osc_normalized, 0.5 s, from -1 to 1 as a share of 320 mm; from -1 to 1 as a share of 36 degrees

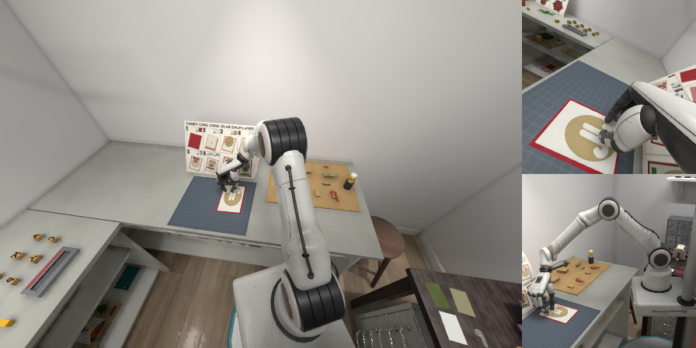R 632 132 828, -21 9 -97, 40 91 -1, 7, tips 21 46 176, 22 87 178, 9 62 105, -14 57 94, -30 55 85. Base. Camera 19 134 1566, 66 -20 -72, -29 -96 0

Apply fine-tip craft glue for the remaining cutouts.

[-0.028, -0.117, 0.188, -0.012, -0.029, -0.027, 0.59, 0.003, -0.018, -0.001, 0.000, 0.033, 0.000, 0.000, 0.000, 0.000, 0.000, 0.000, 0.000, 0.000, 0.000, 0.000, 0.000, 0.000, 0.000]
